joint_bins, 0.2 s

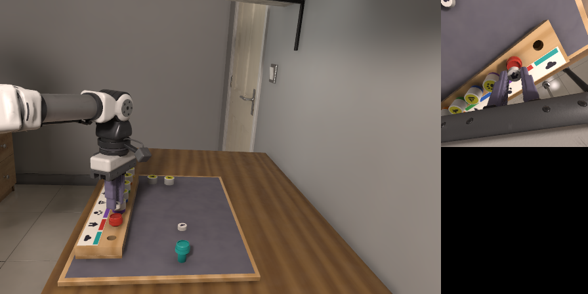R joints 87 104 -85 133 -77 84 -95, 571 -117 101, 1 0 -100, -64 -77 0, 21. Torso joints 603. Base. Camera 478 -851 459, 41 87 -28, 91 -41 9

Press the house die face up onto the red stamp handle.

127 126 123 129 123 125 129 1 128 128 128 128
